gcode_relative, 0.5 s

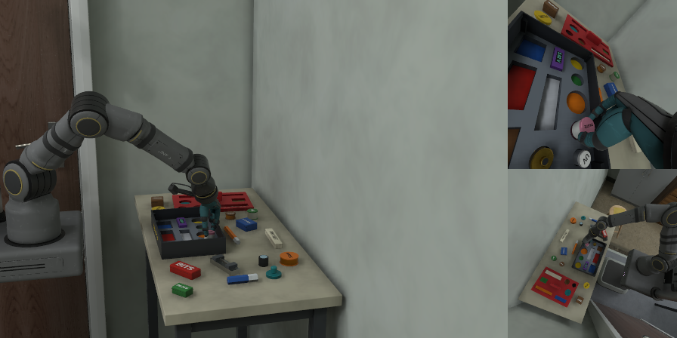R 518 11 45, -7 -11 -99, 63 76 -13, 13, tips 13 22 105, 14 58 105, 5 38 53. Base. Camera 222 -1632 703, 24 93 -28, 97 -24 1

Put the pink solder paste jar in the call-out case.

G91 G1 X-2.5 Y-3.8 Z-8.5 A5.3 B-4.6 C-0.2 S0.0
